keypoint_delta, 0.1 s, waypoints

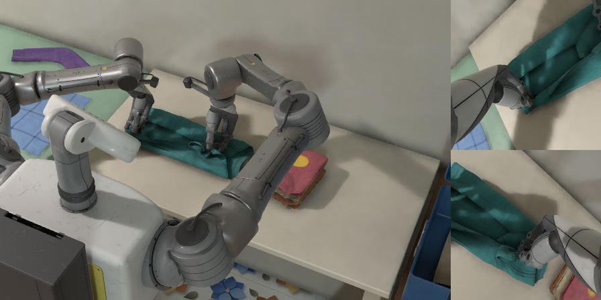R -3 1384 1452, -23 84 -49, 36 54 76, 0, tips 17 38 133, 25 52 135, 3 48 134, -11 51 131. L -213 1393 1521, -23 84 -49, -36 -54 -76, 0, tips 17 -45 136, 26 -57 136, 8 -57 136, -11 -51 131. Base. Camera 2219, 2 69 72, 100 -2 0

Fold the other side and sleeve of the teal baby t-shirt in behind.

R498496496502504503502503504t499502497i500510501m503516501r500514502 L499496498502504505502503505t499499495i499494499m499493498r500482501 B500500500
